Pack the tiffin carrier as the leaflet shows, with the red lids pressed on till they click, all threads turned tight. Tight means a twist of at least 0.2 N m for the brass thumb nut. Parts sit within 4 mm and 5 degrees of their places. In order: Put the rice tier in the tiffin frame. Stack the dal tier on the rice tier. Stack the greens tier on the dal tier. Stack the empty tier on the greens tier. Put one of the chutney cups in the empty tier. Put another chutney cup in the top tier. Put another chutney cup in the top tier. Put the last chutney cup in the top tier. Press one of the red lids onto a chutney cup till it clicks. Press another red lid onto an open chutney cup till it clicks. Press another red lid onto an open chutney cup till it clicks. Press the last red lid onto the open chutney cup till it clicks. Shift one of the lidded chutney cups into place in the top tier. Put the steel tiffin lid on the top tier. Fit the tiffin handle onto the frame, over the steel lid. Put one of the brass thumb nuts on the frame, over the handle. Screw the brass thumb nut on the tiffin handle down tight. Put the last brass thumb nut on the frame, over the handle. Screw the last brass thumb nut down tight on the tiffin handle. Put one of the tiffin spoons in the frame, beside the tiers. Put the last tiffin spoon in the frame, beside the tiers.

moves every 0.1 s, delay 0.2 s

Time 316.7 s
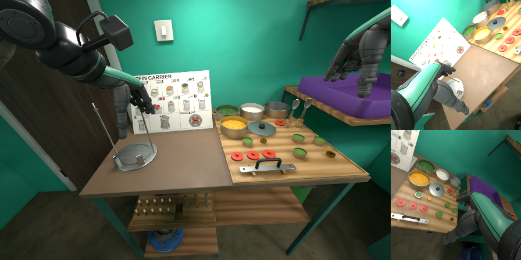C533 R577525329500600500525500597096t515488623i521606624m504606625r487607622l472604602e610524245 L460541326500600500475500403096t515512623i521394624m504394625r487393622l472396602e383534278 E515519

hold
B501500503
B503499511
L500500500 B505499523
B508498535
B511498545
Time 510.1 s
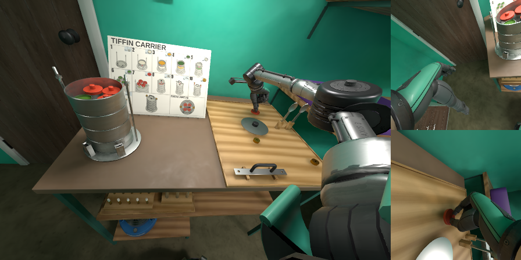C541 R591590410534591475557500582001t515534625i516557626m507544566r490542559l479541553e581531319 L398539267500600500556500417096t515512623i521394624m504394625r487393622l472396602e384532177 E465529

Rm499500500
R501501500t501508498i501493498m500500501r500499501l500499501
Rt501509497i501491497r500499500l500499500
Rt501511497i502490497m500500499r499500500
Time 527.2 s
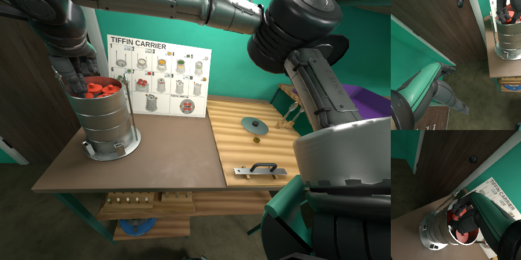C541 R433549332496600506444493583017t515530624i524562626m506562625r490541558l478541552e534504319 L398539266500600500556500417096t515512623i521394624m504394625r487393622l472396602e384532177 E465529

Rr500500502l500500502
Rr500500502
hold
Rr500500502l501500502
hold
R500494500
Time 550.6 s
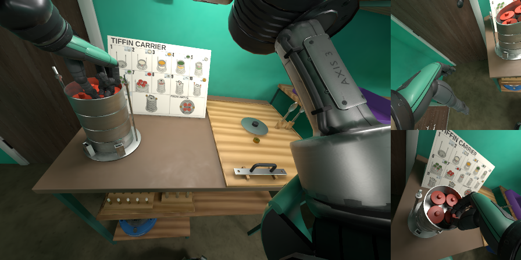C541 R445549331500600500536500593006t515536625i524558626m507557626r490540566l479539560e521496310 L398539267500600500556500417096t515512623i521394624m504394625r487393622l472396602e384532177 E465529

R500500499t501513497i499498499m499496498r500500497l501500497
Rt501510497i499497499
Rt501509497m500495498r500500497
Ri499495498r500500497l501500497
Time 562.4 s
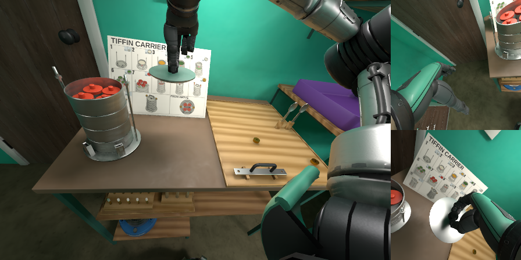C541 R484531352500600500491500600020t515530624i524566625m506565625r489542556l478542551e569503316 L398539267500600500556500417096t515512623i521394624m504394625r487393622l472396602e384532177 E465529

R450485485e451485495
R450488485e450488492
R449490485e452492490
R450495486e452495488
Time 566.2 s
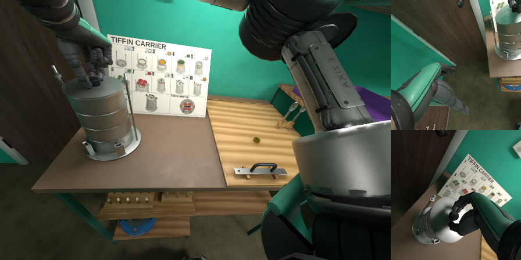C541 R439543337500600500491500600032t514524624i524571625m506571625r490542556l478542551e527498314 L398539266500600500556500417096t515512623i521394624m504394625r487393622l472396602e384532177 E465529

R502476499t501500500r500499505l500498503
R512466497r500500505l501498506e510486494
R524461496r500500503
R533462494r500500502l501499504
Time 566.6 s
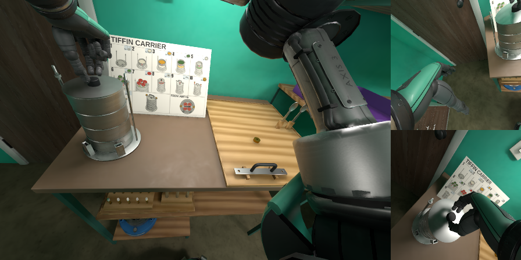C541 R440536337500600500491500600032t515523624i524570625m506571625r490540561l478540555e529495312 L398539266500600500556500417096t515512623i521394624m504394625r487393622l472396602e384532177 E465529

R537469493r500500502l500500502
R533482494r500500502l500500501
R525493495r500500502
R514499498
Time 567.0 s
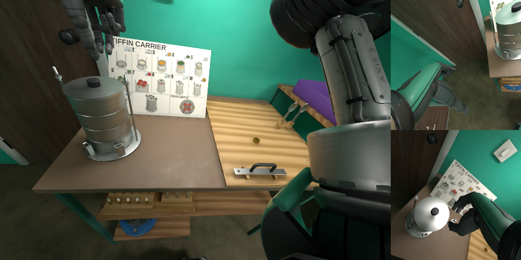C541 R451523335499600500491500600032t515523624i524570625m506570625r490540564l479539559e538492312 L398539267500600500556500417096t515512623i521394624m504394625r487393622l472396602e384532177 E465529

hold
hold
hold
hold
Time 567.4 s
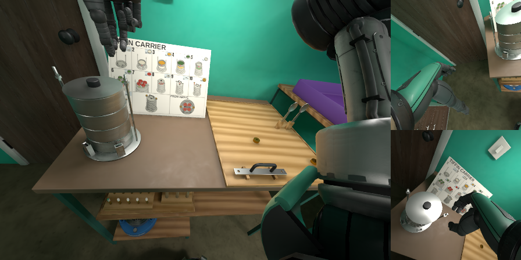C541 R458521334499600500491500600032t515523624i524570625m506570625r490540566l478539559e545492312 L398539267500600500556500417096t515512623i521394624m504394625r487393622l472396602e384532177 E465529

R500499499 L501498500
R501492498501500500500e495511510 L501492499e500500504
R501482498e489522519 L501483498e500499508
R501477499e484523518 L501479499e502497510
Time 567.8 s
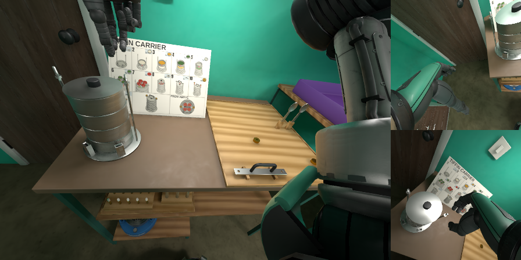C541 R458521334500600500491500600032t515523624i524570625m506570625r490540566l478539559e545492312 L398539267500600500556500417096t515512623i521394624m504394625r487393622l472396602e384532177 E465529

R501481500e483520512 L500481500e503497511
R500490502e489512506 L499489501e503501512
R498500503e495506502 L499498501e501509511
L499503501e500509507
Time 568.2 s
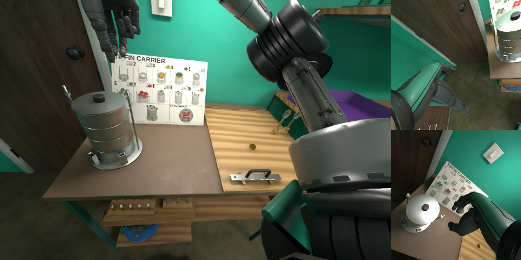C538 R455523337499600501491499600032t515523624i524570625m506570625r490540566l478539559e534511324 L395541270500600500557500418096t515512623i521394624m504394625r487393622l472396602e382542186 E465529

R499501501 L499501501
hold
hold
B500501499
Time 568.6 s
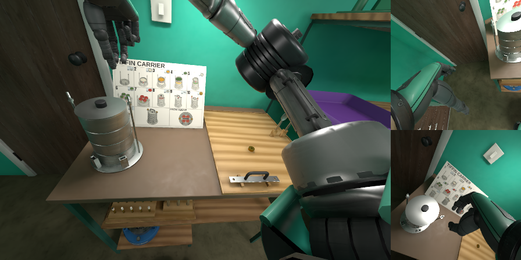C538 R455524338500600500491500600032t515523624i524570625m506570625r490540566l478539559e534512324 L395542270500600500557500418096t515512623i521394624m504394625r487393622l472396602e382545188 E465529

B502508492
B507520481
B512534468
B515545457
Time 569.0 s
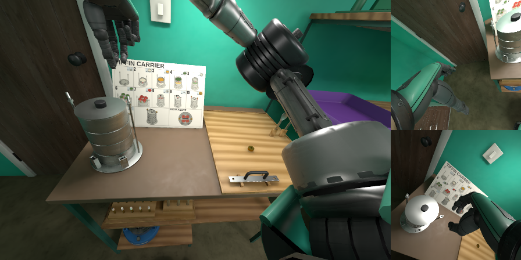C538 R455524338499600500491500600032t515523624i524570625m506570625r490540566l478539559e533512324 L395541271500600500557500418096t515512623i521394624m504394625r487393622l472396602e381545188 E465529

B518553449
B520557446
B521557445
R500500502499500500500 B520554447
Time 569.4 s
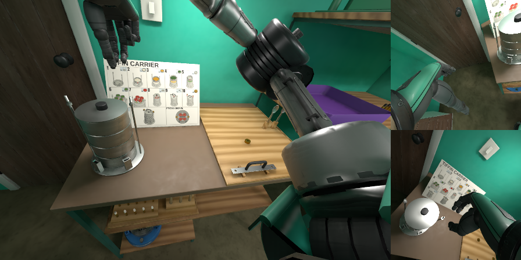C538 R455524338500600501491499600032t515523624i524570625m506570625r490540566l478539559e533512323 L395541271500600500557500418096t515512623i521394624m504394625r487393622l472396602e378545190 E465529

B517547453
B513538463
B509526474
R505499500 B504513487
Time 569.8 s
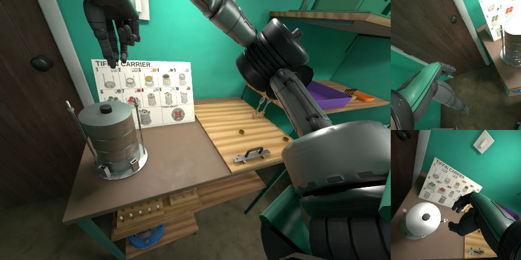C538 R455524338500600500491500600032t515523624i524570625m506570625r490540566l478539559e534512323 L395542270501600500557499418096t515512623i521394624m504394625r487393622l472396602e381545189 E465529

hold
hold
hold
hold
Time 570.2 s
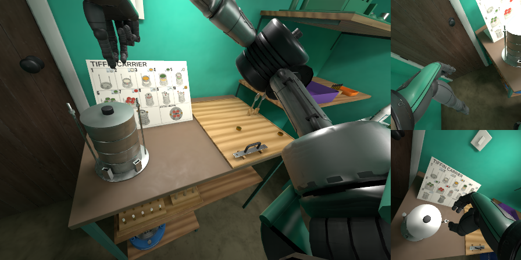C538 R455524338500600500491500600032t515523624i524570625m506570625r490540566l478539559e534512324 L395542270501600500557500418096t515512623i521394624m504394625r487393622l472396602e383545188 E465529

hold
hold
hold
hold
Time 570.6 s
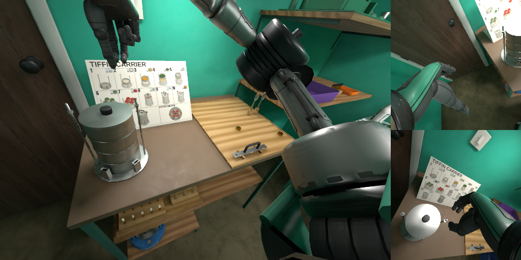C538 R455524338500600500491500600032t515523624i524570625m506570625r490540566l478539559e534512324 L395542271500600500557500418096t515512623i521394624m504394625r487393622l472396602e382545188 E465529

hold
R506503512500499500500m500499500e512498501
R513508524500498500500t500501500e524494501
R526513528500497500500t500506499i500498500m500497499r500501499l501500499e539492500
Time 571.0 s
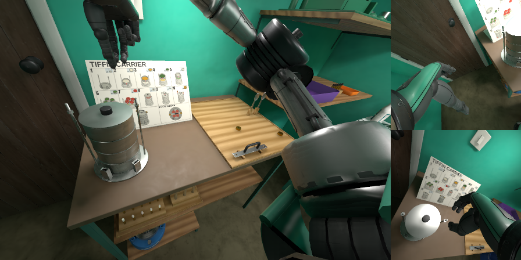C538 R455524338500600500491500600032t515523624i524570625m506570625r490540566l478539559e534512324 L395541271500600500557500418096t515512623i521394624m504394625r487393622l472396602e382545188 E465529

R538517526500497500500t500500501i500500501m500499500r500501500l501500500e548501501
R545520522500496500500t500504499i500498500m500497499e551511501
R546522518500496500500t500500501m500499500r500500501
R546522515500496500500t500504499i500497499m500498499
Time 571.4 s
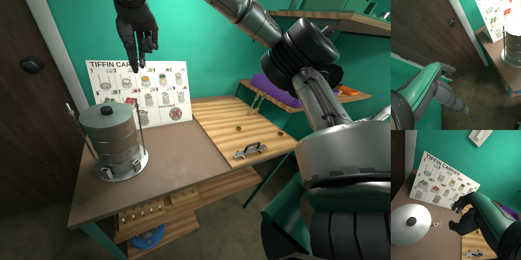C538 R467530350500600500486500599028t515526624i524569626m506568625r490540565l479539559e554513325 L395542271500600500557500418096t515512623i521394624m504394625r487393622l472396602e382545188 E465529

R547522514500496500500t500508498i499496499m500497499r500500498l500500498
R548522512500497500500t500499500i500499500m500500501r500500501l500500501
R548522510500497500500i500501501m500501501r500500501l500500501
R547522509500496500500r500500501
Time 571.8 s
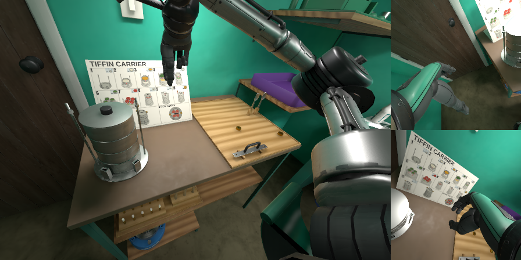C538 R485539356500600500481500598022t515529624i524567625m506566624r490540566l479539559e570520323 L395541270500600500557500418096t515512623i521394624m504394625r487393622l472396602e382545188 E465529

R548522509500496500500
R548523508499496500500
R548523506499496500500
R548523505500497500500
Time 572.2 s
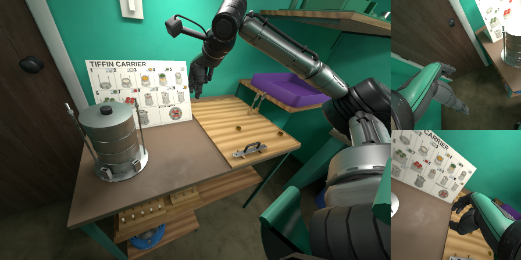C538 R506549361500600500475500597026t515527624i524568626m506567625r490540566l479539560e590529314 L395541270500600500557500418096t515512623i521394624m504394625r487393622l472396602e382545188 E465529

R548523504500497500500
R548523503500496500500
R548524502500496500500
R548524500500496500500e520514461
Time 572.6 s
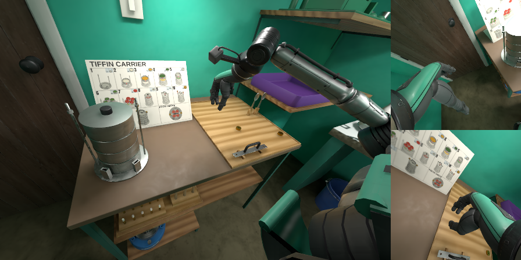C538 R527559363500600500470500596026t515526624i524568626m506567625r490540566l479539560e605536299 L395541270500600500557500418096t515512623i521394624m504394625r487393622l472396602e382545188 E465529

R548524499500497500500
R547524497500497500500
R546525494500496499500
R544525489500496499500e508509462
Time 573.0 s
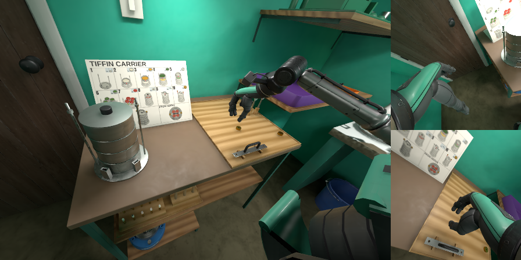C538 R548569363499600500465500594026t515526624i524568626m506567625r490540566l479539560e614541281 L395541270500600500557500418096t515512623i521394624m504394625r487393622l472396602e382545188 E465529

R539524485500497500500e506511461
R527520483500498500500e503509468
R515516484500498500500
R505510491
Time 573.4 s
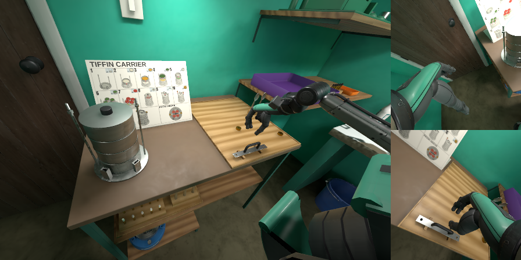C538 R568582358500600500460500591026t515526624i524568626m506567625r490540566l479539560e618546262 L395541271500600500557500418096t515512623i521394624m504394625r487393622l472396602e382545188 E465529

R501505497
hold
hold
R500500500
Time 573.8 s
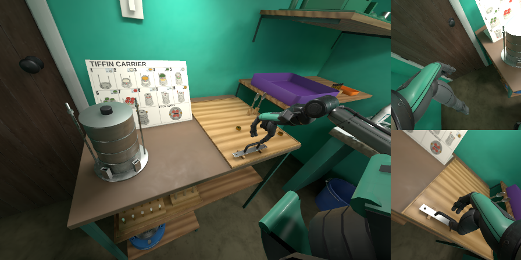C538 R570585355500600500458500591026t515526624i524568626m506567625r490540566l479539560e618547258 L395541270500600500557500418096t515512623i521394624m504394625r487393622l472396602e382545188 E465529

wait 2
R499509501500501500500
R499518502
R500519502
R500515500
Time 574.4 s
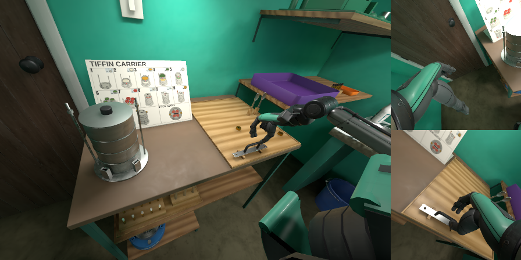C538 R570587355500600500459500591026t515526624i524568626m506567625r490540566l479539560e618547258 L395541270500600500557500418096t515512623i521394624m504394625r487393622l472396602e382545188 E465529

R500509500
R500504500
hold
hold
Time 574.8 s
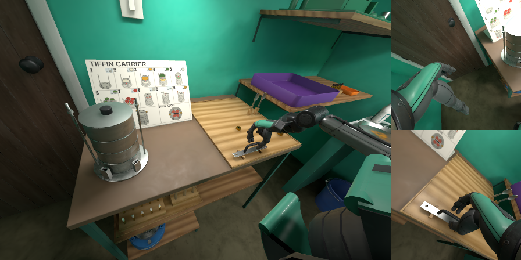C538 R570594355500600500459500591026t515526624i524568626m506567625r490540566l479539560e618546258 L395541270500600500557500418096t515512623i521394624m504394625r487393622l472396602e382545188 E465529

hold
Rt500505500i500494500m500495500
hold
Rt500505500i500494500m500495500
Rt500504500i500493500m500495500
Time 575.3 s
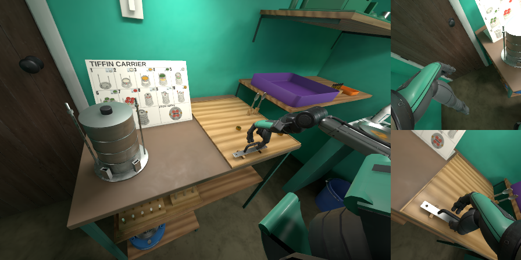C538 R570594355500600500459500591019t515530624i524564626m506564625r490540566l479539560e619546258 L395541270500600500557500418096t515512623i521394624m504394625r487393622l472396602e382545188 E465529

Rt500504500i500494500m500495500
Ri500493499m500495500
Rt500504500i500493499m500495500
Rt500499500i500498499m500495500
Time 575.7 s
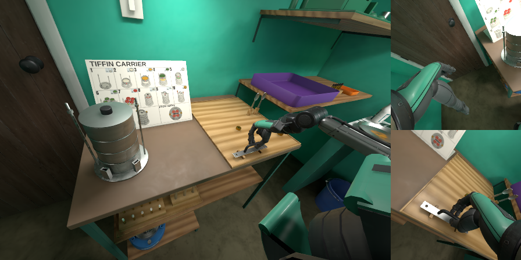C538 R570594355500600500459500591010t515534624i524558626m506559625r490540566l479539560e619546258 L395541270500600500557500418096t515512623i521394624m504394625r487393622l472396602e382545188 E465529

Rm500495500
Rt500505499i499497499m500499499l500500499
Rt501511497i499495499m500498498r500500497l500500497
Rt501514496
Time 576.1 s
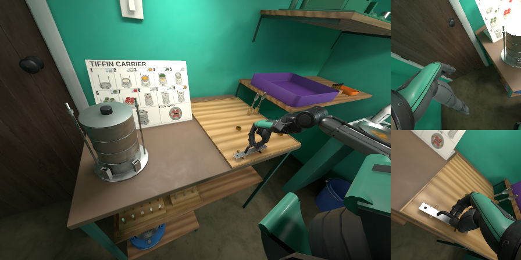C538 R570594355500600500459500591008t515532625i524555625m507555626r490540566l479539560e619546258 L395541270500600500557500418096t515512623i521394624m504394625r487393622l472396602e382545188 E465529

Rt501512496i499495498m499496498r500500497
Rt501511497i498494498m499495498r500500497l501501498
Rl501501498
Rr500500497l501501498
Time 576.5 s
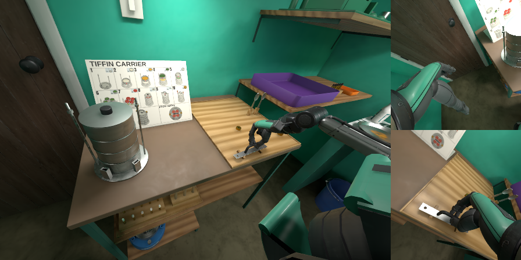C538 R570594355500600500459500591006t515534624i524555626m506556625r490540562l479540556e619546258 L395541270500600500557500418096t515512623i521394624m504394625r487393622l472396602e382545188 E465529

Rr500500497l500500498
R500496501
R499488503r500501497l500500498e500502503
R493479508e499501513
R484472514l500501498e499498522
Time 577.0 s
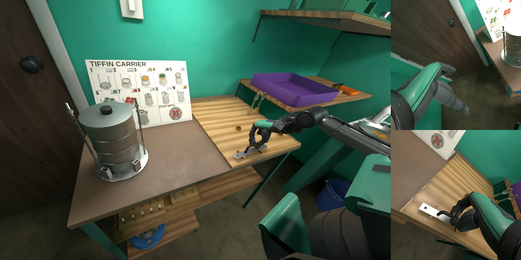C538 R570593356500600500459500591006t515534624i523554626m506556625r490540559l479540554e618547259 L395541270500600500557500418096t515512623i521394624m504394625r487393622l472396602e382545188 E465529

R474470516
R464468514i499493498r500501499
R458469510
R456471506
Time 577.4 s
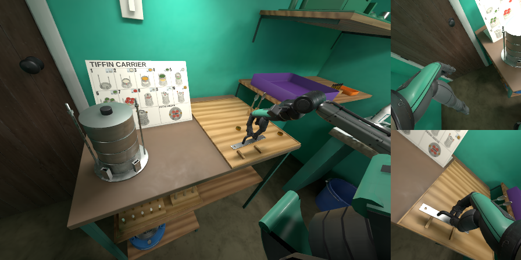C538 R564583361500600500459500591006t515534624i523555626m506556625r490541557l478541552e618545267 L395541270500600500557500418096t515512623i521394624m504394625r487393622l472396602e382545188 E465529

R454472503r499501499l500501499
R453473502
R453475500
R453476499
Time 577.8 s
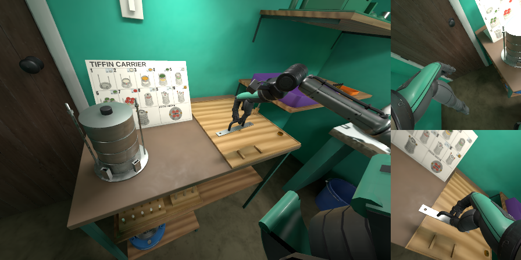C538 R545571364500600500459500591006t515534625i524554626m506556625r490542557l478542552e614541283 L395541270500600500557500418096t515512623i521394624m504394625r487393622l472396602e382545188 E465529

R452477497
R452477496
R452478496
R451479495e466485534
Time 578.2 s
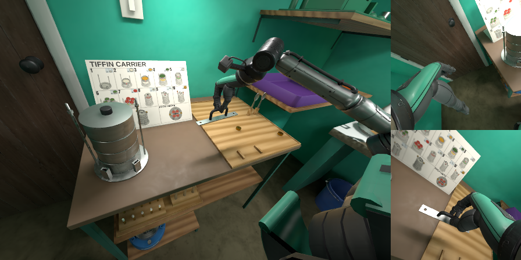C538 R522559363500600500459500591006t515534625i524554626m506556625r490542556l478542551e602535303 L395541270500600500557500418096t515512623i521394624m504394625r487393622l472396602e382545188 E465529

R451479494e464482531
R451479492e462482528
R452480491e459483525
R452481491e456481519
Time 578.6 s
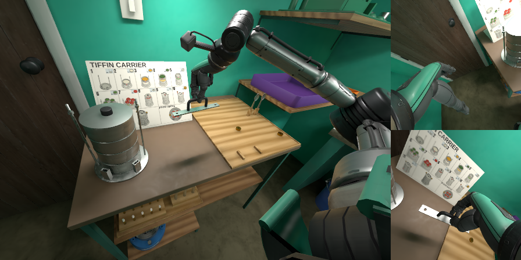C538 R503552361500600500459500591006t515534625i524554626m506556625r490542556l478542551e590530314 L395542271500600500557500418096t515512623i521394624m504394625r487393622l472396602e382545188 E465529

R451480491500500500500
R451481489
R451481487
R451482486
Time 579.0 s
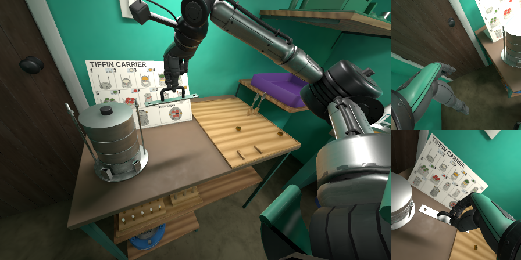C538 R479542357500600499459501591006t514534624i524554626m506556625r490542556l478542551e567520324 L395541270500600500557500418096t515512623i521394624m504394625r487393622l472396602e382545188 E465529

R452483485t501509498m500495498r500501500e453483502
R452486482t501505498m500498499e455483498
R456488480t500497502i501500501m501501502r500498510l501497509e457484495
R474493486t500500502m500499502
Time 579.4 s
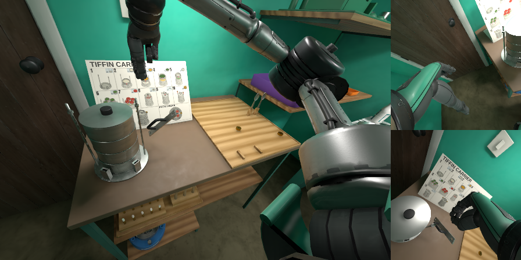C538 R460535352500600499459501591000t515541623i523550625m506551624r490543556l478542551e552515326 L395541271500600500557500418096t515512623i521394624m504394625r487393622l472396602e382545188 E465529

hold
R502500500t500502500m500499500
R501500501500500500500t500505499i499498499m500497499l501500500
Rt500506497i499497498m500497498r500500499l500500498
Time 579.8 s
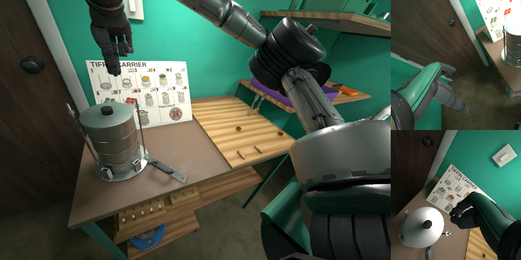C538 R448532346500600500459500591000t515540625i524551626m506551626r490541565l479539559e540511324 L395542271500600500557500418096t515512623i521394624m504394625r487393622l472396602e382545188 E465529

R499500499i499497499r500500497
Rt500503499i499499500m500498499l500500497
Rt501504499i499498499r500500497
R507500496500502500500t501503499i499499499m500499499
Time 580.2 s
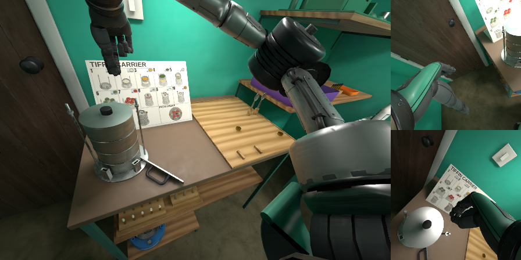C538 R448532346500600500459500591000t515542624i524550625m506550625r490541565l479539558e540511324 L395542271500600500557500418096t515512623i521394624m504394625r487393622l472396602e382545188 E465529

R517503488501506500500t500498500i501506501m500504500r500500501l500500501
R528509480503511501500t500492500i501513501m500510500
R535516474503515501500t500489500i501514501m500512500r500500502l500500502
R537525473503516500500i500508499r500500502e522505501
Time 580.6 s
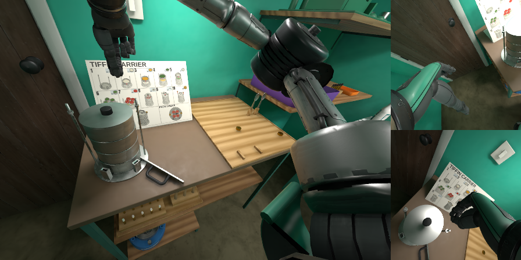C538 R453533343500600501465499594000t515541624i524553626m506552625r490540563l478539557e545512325 L395542271500600500557500418096t515512623i521394624m504394625r487393622l472396602e382545188 E465529

R535533475503517500500t500495500r500500502l501500502e520499498
R531539477503518500500r500500502e517493496
R526544480503518500500e508492496
R522548483503517499500e499492497
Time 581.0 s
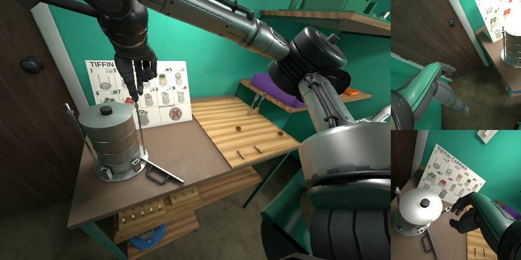C538 R466543333499600506485494599017t515531624i524563625m506563625r490540565l478539559e553512325 L395542271500600500557500418096t515512623i521394624m504394625r487393622l472396602e382545188 E465529

R517551487503517499500e488488496
R513552490503518500500e480486496
R511553492503518500500e473496500
R508552493503517500500e469510505
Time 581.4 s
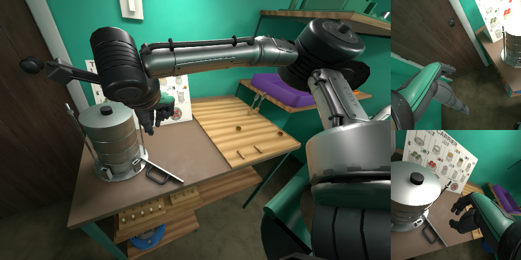C538 R476563326500599511511489599018t515530624i524563625m506563625r490540566l479539560e553509323 L395541271500600500557500418096t515512623i521394624m504394625r487393622l472396602e382545188 E465529

R505551495504516500500e468520508
R503546497503514501500e469522505
R501537499502511501500
R500525499501507500500
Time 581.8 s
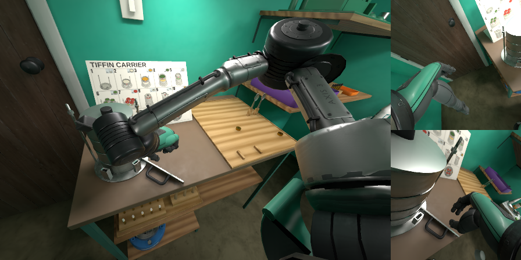C538 R479586324503599516535484592018t515530624i524563625m506563625r490540566l479539560e540511325 L395542271500600500557500418096t515512623i521394624m504394625r487393622l472396602e382545188 E465529

R501513499501503500500
R500505500
R500501500
hold
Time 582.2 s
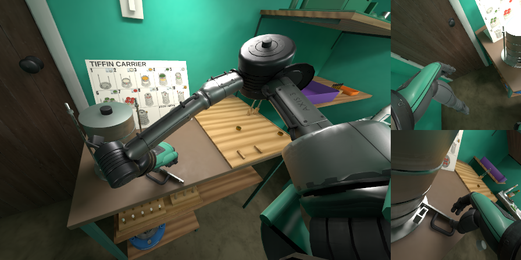C538 R480598323505598518546482587018t515530624i524563625m506563625r490540566l479539560e533518326 L395541270500600500557500418096t515512623i521394624m504394625r487393622l472396602e382545188 E465529

hold
R498505501501501498500
R496511502502502497500
R497514503
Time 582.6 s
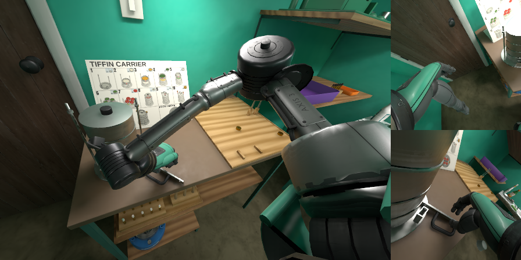C538 R480599323505598518546482587018t515530624i524563625m506563625r490540566l479539560e533518326 L395541270500600500557500418096t515512623i521394624m504394625r487393622l472396602e382545188 E465529

R500512503500500499500
R501508501
R501505500
hold
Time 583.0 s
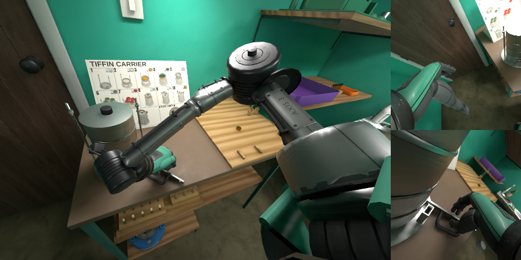C538 R479604325508598519546479586018t515530624i524563625m506563625r490540566l479539560e529521325 L395541270500600500557500418096t515512623i521394624m504394625r487393622l472396602e382545188 E465529

hold
hold
Rt500505500i500496500m500495500
hold
R500500500i500496500
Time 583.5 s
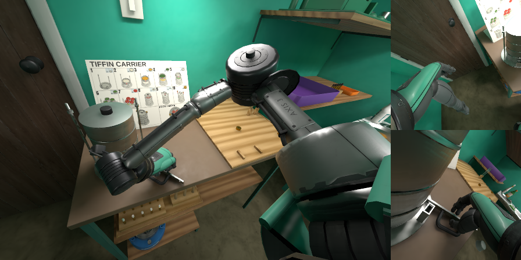C538 R479605325508598519546479586016t515531624i524562625m506562625r490540566l479539560e529522326 L395541270500600500557500418096t515512623i521394624m504394625r487393622l472396602e382545188 E465529

Rt500504500i500495500m500495500
Rt500504500m500495500
Rt500504500i500495500m500495500
Rt500504500i500495500m500501500
